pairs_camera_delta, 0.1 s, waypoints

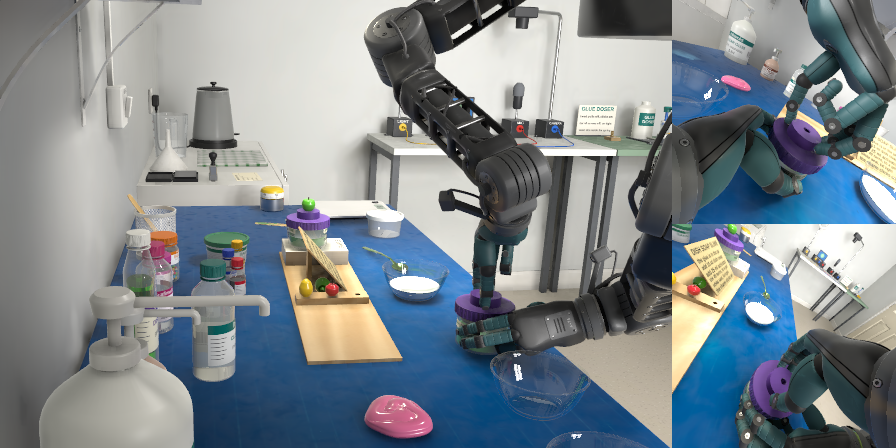R 221 103 1028, -3 97 25, 17 -24 96, 38, tips 15 19 124, 24 71 126, 6 72 125, -10 43 56. L 224 159 1039, -61 25 75, 75 -12 65, 71, tips 15 -6 124, 24 -91 125, 6 -91 125, -10 -43 56. Base. Camera 433, 3 -97 -25

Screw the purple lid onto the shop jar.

R: position x=+0 y=+6 z=+2 rotation rx=+0.1 ry=+0.4 rz=+0.2 grip=-14 thumb thumb_x=+2 thumb_y=+21 thumb_z=-5 index index_x=-2 index_y=-11 index_z=-3 middle middle_x=+0 middle_y=-11 middle_z=-4 ring ring_x=+0 ring_y=-1 ring_z=+0 | L: position x=+0 y=-1 z=-1 rotation rx=+0.0 ry=+0.0 rz=+0.0 grip=-15 thumb thumb_x=+2 thumb_y=-34 thumb_z=-5 index index_x=-1 index_y=+18 index_z=+0 middle middle_x=-1 middle_y=+16 middle_z=-2 ring ring_x=+0 ring_y=+0 ring_z=+0 | base forward=+0 left=+0 turn_left=+0.0
